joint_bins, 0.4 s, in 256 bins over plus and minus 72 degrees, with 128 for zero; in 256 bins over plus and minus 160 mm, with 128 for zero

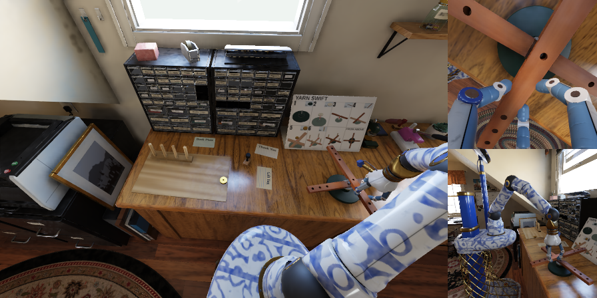R joints 44 44 8 89 -4 46 32, 480 -317 97, 4 3 -100, 39 -92 -1, 38, tips 0 -25 148, 24 15 147, -24 16 147. Torso joints 516. Base. Camera 14 171 785, 61 16 -78, 26 -97 0

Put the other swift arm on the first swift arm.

128 128 128 129 128 127 128 43 128 128 128 128 128 128 128 128 128 128 128 128 128
